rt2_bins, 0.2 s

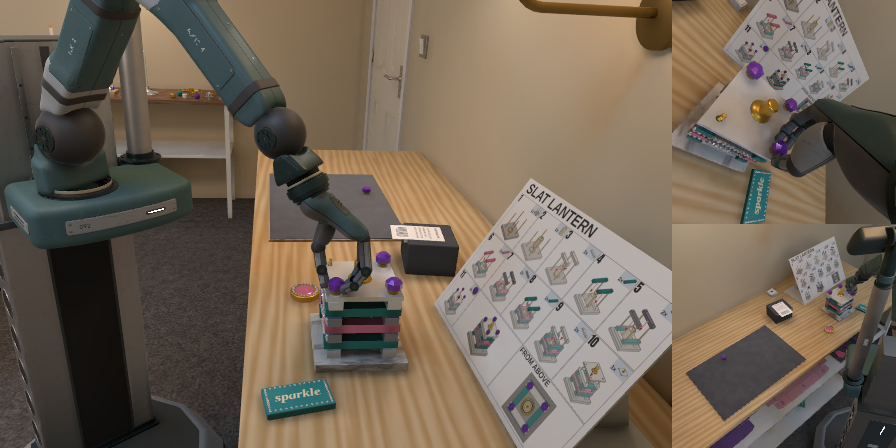R 571 199 149, 7 -22 -97, 78 62 -8, 17, tips 11 32 124, 22 64 124, 4 63 125. Base. Camera 1082 -292 545, -67 63 -39, 67 74 5

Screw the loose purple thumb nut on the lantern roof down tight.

0 128 128 128 136 135 112 250 128 128 128 128 128 128 128 128 128 128 128 128
